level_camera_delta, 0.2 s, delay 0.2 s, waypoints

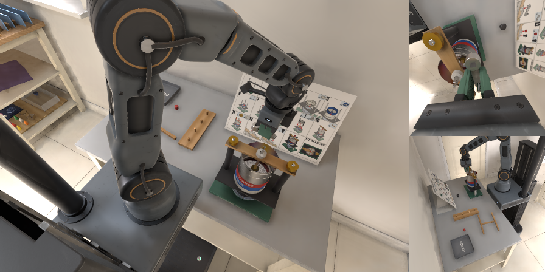R 201 454 388, 0 100 0, 57 -1 82, 15. Base. Camera 741, 4 78 62, 100 -5 0

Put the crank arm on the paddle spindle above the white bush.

R513480468499486501485 B500500500
